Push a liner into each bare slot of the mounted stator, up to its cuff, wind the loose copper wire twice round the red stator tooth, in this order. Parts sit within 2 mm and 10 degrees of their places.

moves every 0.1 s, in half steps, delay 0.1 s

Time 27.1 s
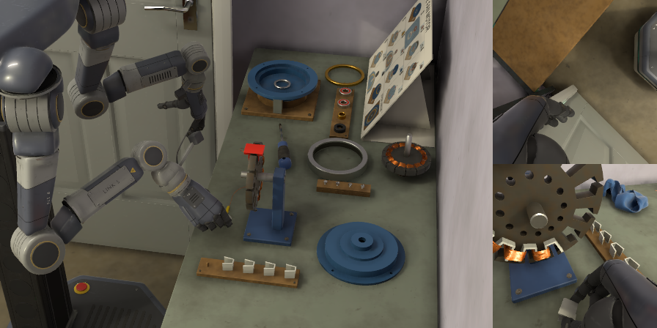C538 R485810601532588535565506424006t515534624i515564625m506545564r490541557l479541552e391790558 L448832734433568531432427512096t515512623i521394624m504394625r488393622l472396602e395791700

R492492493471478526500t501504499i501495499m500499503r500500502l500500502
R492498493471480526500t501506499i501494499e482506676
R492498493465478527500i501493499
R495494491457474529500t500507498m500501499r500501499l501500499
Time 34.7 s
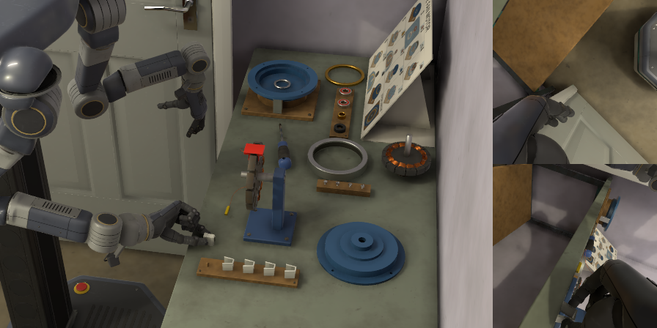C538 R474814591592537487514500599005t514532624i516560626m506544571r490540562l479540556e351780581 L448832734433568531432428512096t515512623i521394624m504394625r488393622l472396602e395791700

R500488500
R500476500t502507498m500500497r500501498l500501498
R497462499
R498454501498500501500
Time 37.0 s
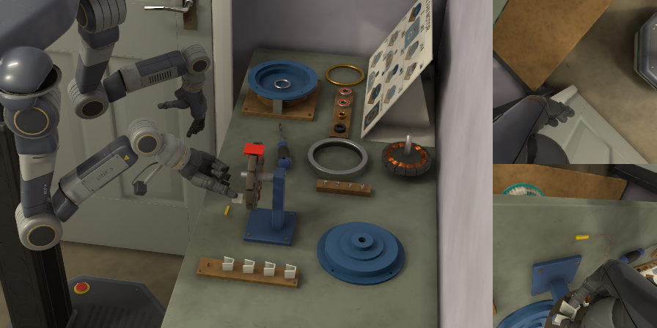C538 R491789598587528460509571570005t515531624i516559626m507544566r490541559l478541553e387794580 L448832734433568531432427512096t515512623i521394624m504394625r488393622l472396602e395791700

hold
hold
R505502497497498499500t500509498i501492498
R511504496496496500500t501510497m500500499r500501499l500500499
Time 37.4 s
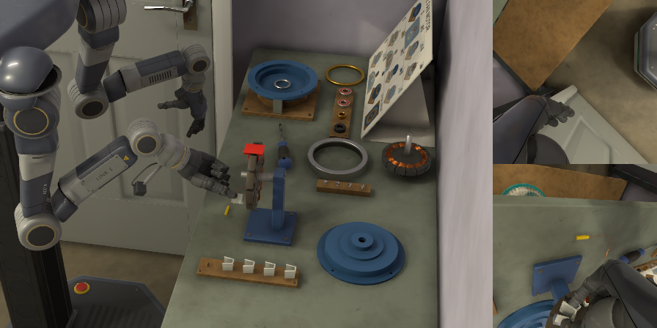C538 R491789598587528460509571570005t515531624i516559626m507544566r490542559l478541553e386794580 L448832734433568531432427512096t515512623i521394624m504394625r488393622l472396602e395791700

R512502498i502491497m500501498r500501498l500501498
R511500499m500501498r500501498
R508500498t501509498m500501498r500501498
R507500496
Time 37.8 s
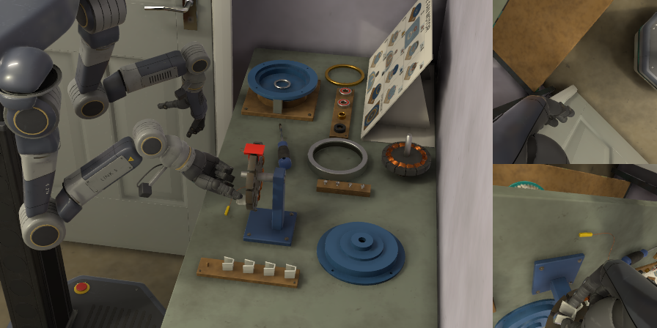C538 R494789597588528461508572569005t515532624i516559626m507545565r490542557l478541552e389794581 L449832734433568531432427512096t515512623i521394624m504394625r488393622l472396602e395791700

R507500496
hold
hold
hold
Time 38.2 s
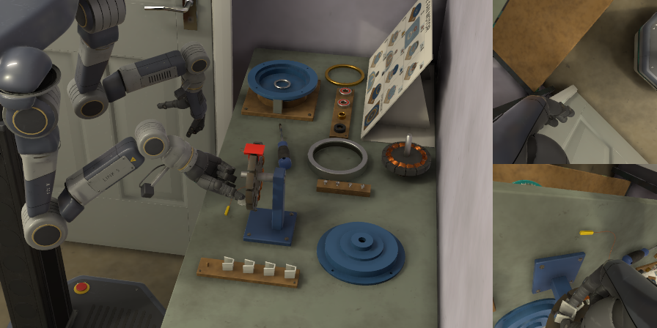C538 R495789597588528461508572569006t515532624i516559625m507545563r490543556l478542551e390794581 L448832734433568531432428512096t515512623i521394624m504394625r488393622l472396602e395791700

R502502495499494494500t500505499i500496499
R497504495500488488500t500501500i500500501
R487506493500476479500t500499500i500502500
R477508492499466470500t500497500i500502500
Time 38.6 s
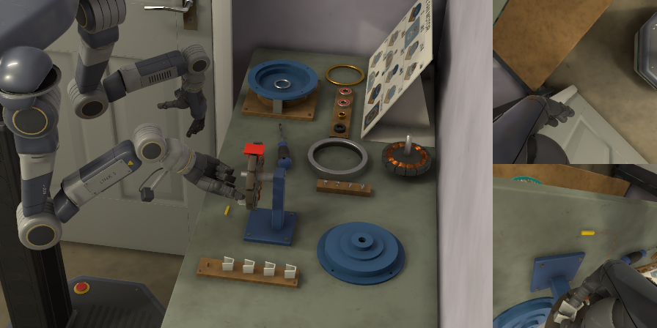C538 R495790597591524465508572569007t515531625i516560626m507545563r490543556l478542551e386794581 L448832734433568531432428512096t515512623i521394624m504394625r488393622l472396602e395791700

R475506491500466468500t501497499i500504499
R477502492499472470500t501497500
R487502493497484483500t500499500i499504500m500500502r500499502l500499501
Ri499503500m500499506r500498506l501498505
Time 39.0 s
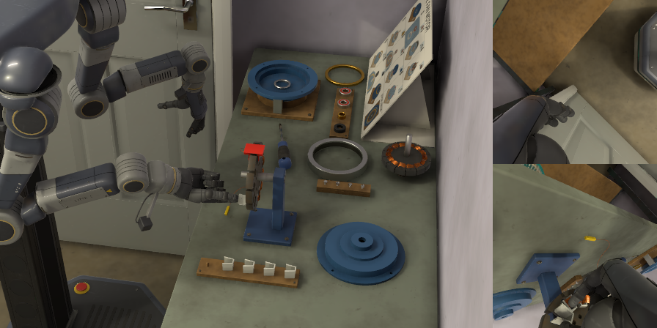C538 R491790597599503488506570571012t515527624i516563625m507545563r490543556l478542551e367789580 L448832734433568531432427512096t515512623i521394624m504394625r488393622l472396602e395791700

Rm500499504r500499504l500499503
Rm500497505
Rm500499504r500500502l500500502
Rm500499504r500500503
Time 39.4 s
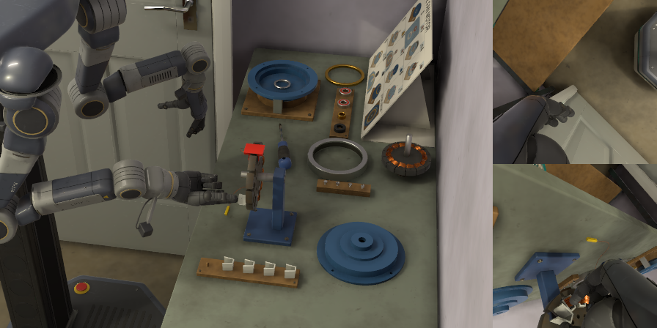C538 R491790596599501490506571570013t515527624i515566625m507543569r490542561l478540555e366788579 L449832734433568531432427512096t515512623i521394624m504394625r488393622l472396602e395791700

R497498499502500499500t500506500i500495500m499501504r500499505l501499504
Rl501499503
R498500501t500505500i500495500r500499502
Rt500505500i500495500
